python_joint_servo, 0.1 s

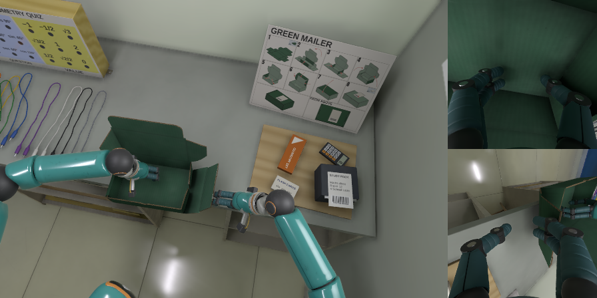R joints 53 70 -35 103 104 -68 -54, 477 -199 919, 8 60 -80, -2 80 60, 35, tips 0 -27 145, 12 25 146, -12 25 146. L joints 83 44 -68 96 68 -85 -7, 519 94 861, 19 1 -98, -23 97 -3, 60, tips 0 39 146, 12 -38 146, -12 -37 147. Torso joints 459. Base. Camera 229 -231 1855, 41 7 -91, 23 -97 3
right.servo_j([0.924, 1.217, -0.618, 1.804, 1.809, -1.187, -0.939])
right.gripper.move(0.035)
right.move_thumb(0.000, -0.027, 0.145)
right.move_index(0.012, 0.025, 0.146)
right.move_middle(-0.012, 0.025, 0.146)
left.servo_j([1.454, 0.760, -1.189, 1.681, 1.195, -1.489, -0.120])
left.gripper.move(0.060)
left.move_thumb(0.000, 0.039, 0.146)
left.move_index(0.012, -0.038, 0.146)
left.move_middle(-0.012, -0.037, 0.147)
torso.move(0.459)
base.move(0.000, 0.000, 0.000)

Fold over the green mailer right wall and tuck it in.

right.servo_j([1.069, 1.151, -0.680, 1.777, 1.734, -1.275, -0.852])
right.gripper.move(0.036)
right.move_index(0.012, 0.028, 0.147)
right.move_middle(-0.012, 0.026, 0.146)
left.servo_j([1.446, 0.755, -1.199, 1.674, 1.184, -1.480, -0.121])
left.gripper.move(0.069)
left.move_thumb(0.000, 0.042, 0.147)
left.move_index(0.012, -0.050, 0.148)
left.move_middle(-0.012, -0.038, 0.147)
